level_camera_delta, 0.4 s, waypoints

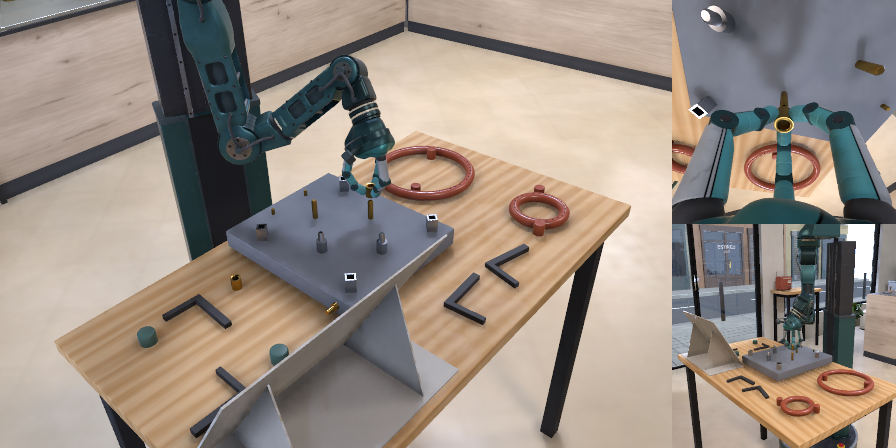R 39 685 1109, 0 100 0, -52 0 85, 15, tips 0 -16 150, 13 8 150, -13 8 150. Base. Camera 809, -3 57 82, 100 5 0

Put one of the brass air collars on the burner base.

R499504499500500500485t500523486i471483478m527483478 B500500501
